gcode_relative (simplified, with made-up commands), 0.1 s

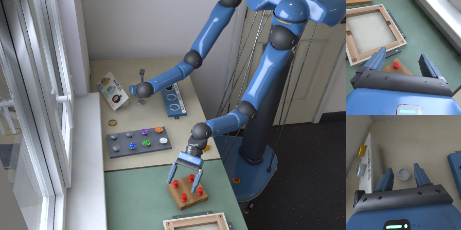R 585 -240 54, -9 -83 -55, -99 11 0, 55. L 671 490 119, 61 52 -60, 65 -76 0, 90. Base. Camera 1111 1255 1238, -34 -67 -65, -91 42 4

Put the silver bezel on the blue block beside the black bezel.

G4 P0
